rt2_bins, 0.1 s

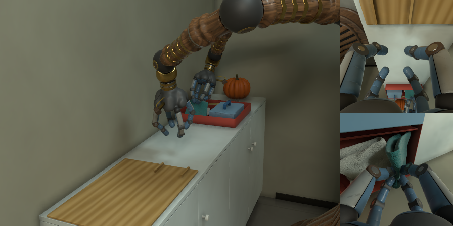R 797 -235 853, 18 50 -85, 69 55 48, 9, tips 0 -12 178, 19 3 179, 1 16 180, -15 -1 179. L 647 357 913, 0 -26 -97, 70 69 -18, 60, tips 0 39 179, 40 0 179, 0 -40 179, -40 0 179. Base. Camera 56 1579 1391, 43 -85 -29, -90 -44 -4

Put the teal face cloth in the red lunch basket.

0 128 124 127 128 128 128 255 128 128 128 128 128 128 128 128 128 128 128 128 128 128 128 128 128 128 177 128 128 128 128 128 128 128 128 128 128 128 128 128 128 128
